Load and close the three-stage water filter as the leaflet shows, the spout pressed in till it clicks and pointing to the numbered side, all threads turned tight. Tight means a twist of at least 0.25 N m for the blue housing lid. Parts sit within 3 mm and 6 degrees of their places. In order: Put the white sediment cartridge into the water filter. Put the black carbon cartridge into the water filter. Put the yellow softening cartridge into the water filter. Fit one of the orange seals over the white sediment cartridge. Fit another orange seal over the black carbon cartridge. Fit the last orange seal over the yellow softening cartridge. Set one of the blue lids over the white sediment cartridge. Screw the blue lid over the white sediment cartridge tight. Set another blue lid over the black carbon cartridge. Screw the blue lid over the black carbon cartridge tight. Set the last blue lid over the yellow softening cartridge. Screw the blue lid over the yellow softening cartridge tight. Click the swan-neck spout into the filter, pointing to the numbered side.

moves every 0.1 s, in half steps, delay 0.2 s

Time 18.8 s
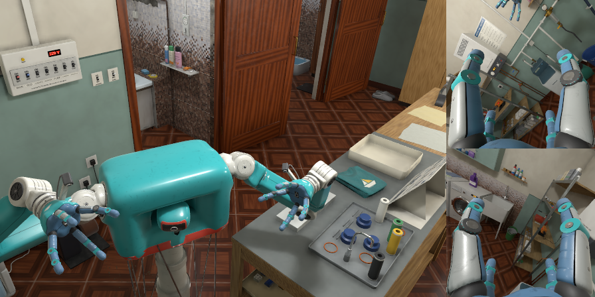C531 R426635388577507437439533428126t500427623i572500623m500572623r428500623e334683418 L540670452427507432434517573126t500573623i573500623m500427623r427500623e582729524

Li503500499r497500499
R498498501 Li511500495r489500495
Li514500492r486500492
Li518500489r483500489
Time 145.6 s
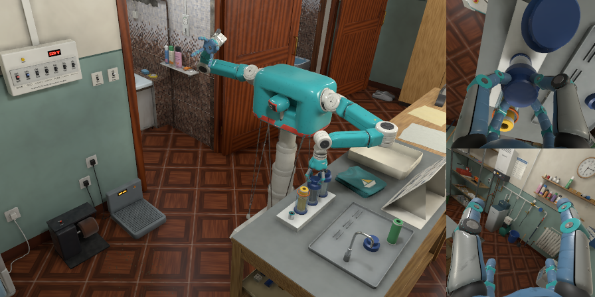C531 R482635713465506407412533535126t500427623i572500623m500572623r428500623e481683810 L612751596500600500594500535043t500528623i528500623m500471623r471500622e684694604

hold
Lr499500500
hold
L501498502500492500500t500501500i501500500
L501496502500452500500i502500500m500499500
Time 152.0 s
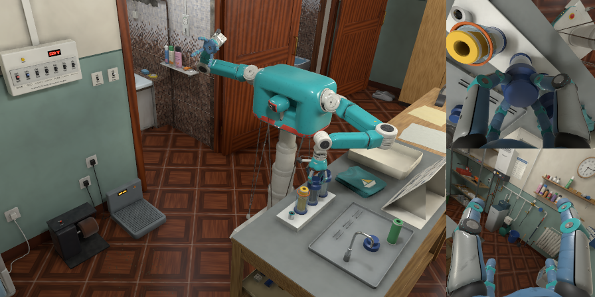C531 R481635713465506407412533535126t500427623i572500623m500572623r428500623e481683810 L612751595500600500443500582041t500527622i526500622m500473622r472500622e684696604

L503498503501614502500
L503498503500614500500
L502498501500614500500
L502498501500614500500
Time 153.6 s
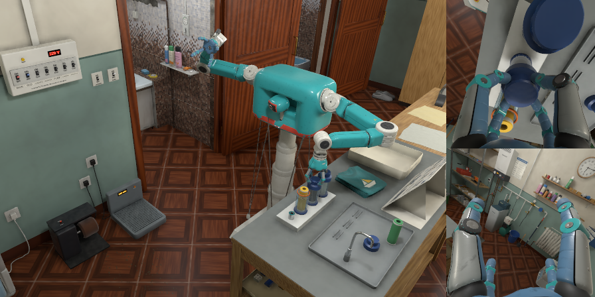C531 R481635713465506407412533535126t500427623i572500623m500572623r428500623e481683810 L612751596500600500593500536047t500530623i529500623m500470623r469500623e684694604

Lr501500500
L500498500500478500500r501500500
L500498500500436500500
L500498500500408500500i502500500m500499500r499500500
L501498502500398500500
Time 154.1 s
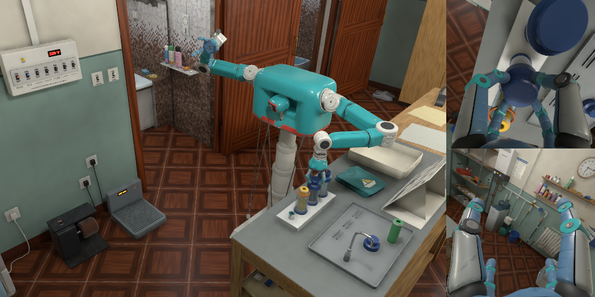C531 R481635713465506407412533535126t500427623i572500623m500572623r428500623e481683810 L612751596500600500587500549049t500531623i530500623m500469623r469500623e684694604

L501498502500396500500t500501500i502500500
L501498502499398498500m500499500
L502496499499398498500t500501500i501500500r499500500
L502496499500398500500t500501500i501500500e501510502
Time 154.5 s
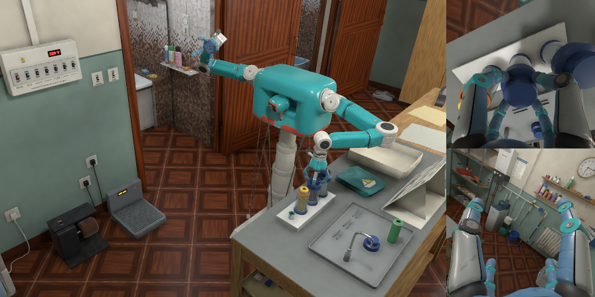C531 R481635713465506407412533535126t500427623i572500623m500572623r428500623e481683810 L612751596500600500530500595050t500532623i532500623m500468623r468500623e684694604

L500498500500396500500m500499500
L501498502500396500500
L501498502500396500500
L502498501499398498500
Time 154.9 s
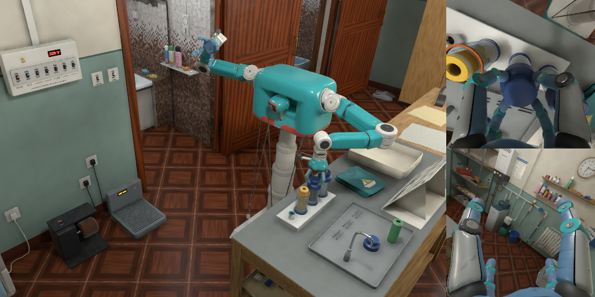C531 R482635713465506407412533535126t500427623i572500623m500572623r428500623e481683810 L612751596500600500463500593052t500533623i533500623m500467623r467500623e684696604

L502498499499398498500
L500496500500398500500
L500496500500420500500
L501498502500462500500
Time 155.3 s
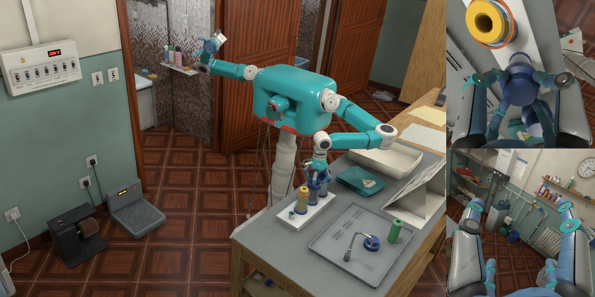C531 R481635713465506407412533535126t500427623i572500623m500572623r428500623e481683810 L612751596500600500405500532053t500533623i533500623m500467623r467500623e684697604

L501498502500490500500
hold
hold
Lt500496500i495500500m500504500r504500500
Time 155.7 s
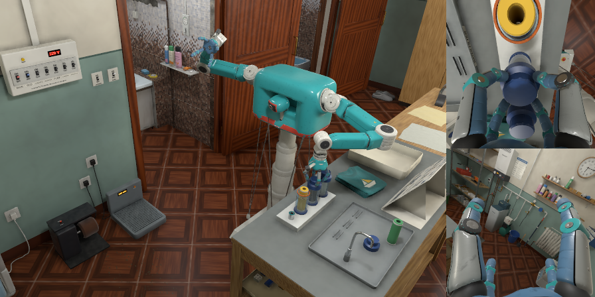C531 R481635713465506407412533535126t500427623i572500623m500572623r428500623e481683810 L612751596500600500400500505053t500533623i533500623m500467623r467500623e684698604

hold
Lt500496500i495500500m500504500
Lt500496501i501500500m500504501r504500501
Lt500501500m500502500
Li501500500m500499500r505500500
Lt500494498i491500498m500508498r506500498
Lt500486495i480500493m500518493r516500493
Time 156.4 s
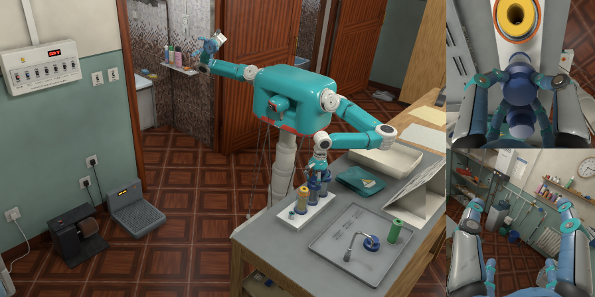C531 R481635713465506407412533535126t500427623i572500623m500572623r428500623e481683810 L612751596500600500400500505047t500530623i532500623m500470623r472500624e684698604

Lt500480492i472500487m500528487r526500487
Lt500480491i471500486m500528486r527500486
L500498500500522500500i472500487
L500498500500560500500
L500498500501588502500t500481492
L500498500501598502500r526500487
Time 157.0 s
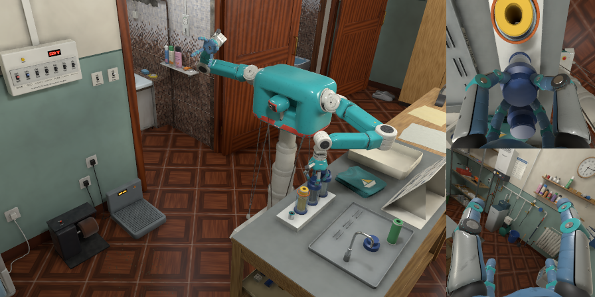C531 R481635713465506407412533535126t500427623i572500623m500572623r428500623e481683810 L612751596500600500400500507042t500527622i529500623m500472623r474500623e684698604

L500498500499598502500
L500498500498598501500
L500498500500598500500
L498498501501598502500
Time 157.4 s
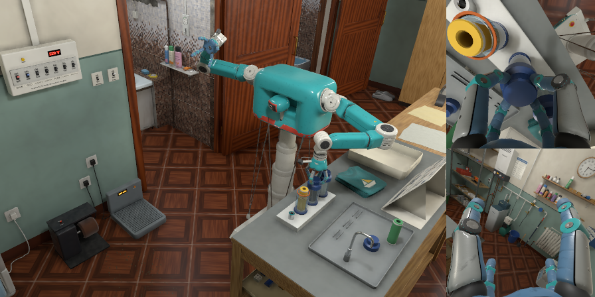C531 R482635713465506407412533535126t500427623i572500623m500572623r428500623e481683810 L612751596500600500425500566042t500527622i529500623m500472623r474500623e684696604

L499498502501598502500
L499498502500598500500
L499498502500598500500
L499498502501600502500
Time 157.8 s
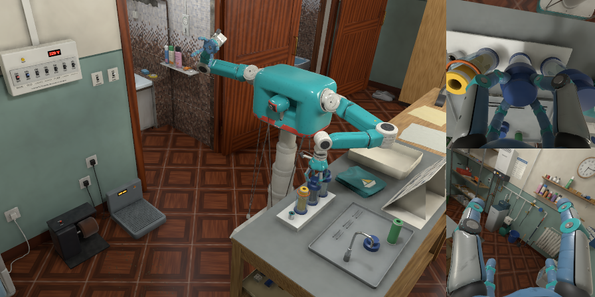C531 R482635713465506407412533535126t500427623i572500623m500572623r428500623e481683810 L612751596500600500498500600041t500527622i529500623m500472623r474500622e684695604

L499498502501578502500
L499496502500540500500
L499496502500516500500
Lm499527487
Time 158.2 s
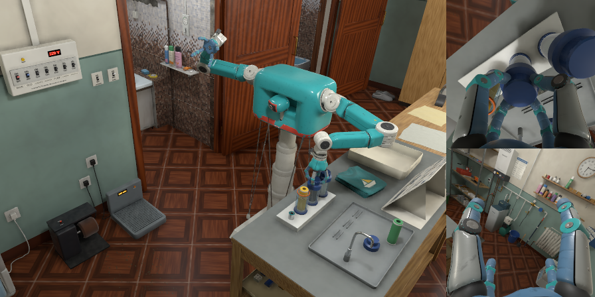C531 R482635713465506407412533535126t500427623i572500623m500572623r428500623e481683810 L612752596500600500555500583042t500527622i528500623m500472622r473500623e684694604

Lm499527487
Lm499527487e501518502
Lm498527487e499538504
Lm498527487e498552507
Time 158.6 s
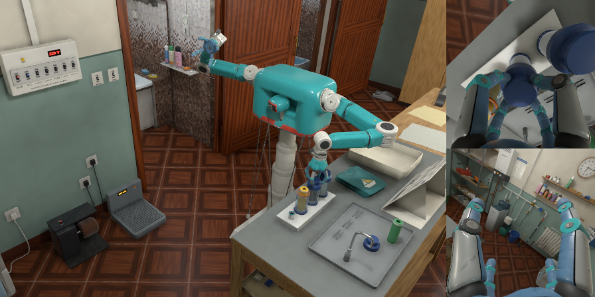C531 R482635713465506407412533535126t500427623i572500623m500572623r428500623e481683810 L612752596500600500561500579042t500527623i528500623m500472623r473500623e684694604

Lm498527487e494562510
Lm498527487e490562511
Lt500480491m498527487e489558511
Lm498527487e490544509
